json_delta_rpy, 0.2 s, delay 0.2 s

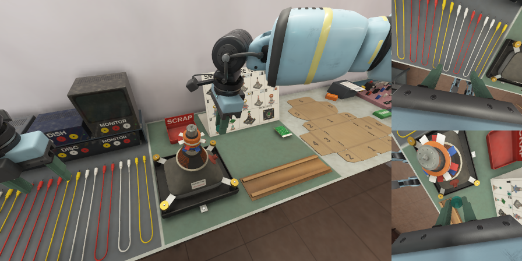R 529 -78 247, 0 0 -100, 99 17 0, 25. L 365 340 232, 0 0 -100, 38 -92 0, 67. Base. Head 0 44. Camera 195 -1 556, 72 0 -70, -1 -100 0

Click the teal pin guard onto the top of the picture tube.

{"right": {"position": {"x": -10.4, "y": 24.0, "z": 20.4}, "rotation": {"roll": -0.1, "pitch": -0.1, "yaw": 4.0}, "grip": 0.12}}
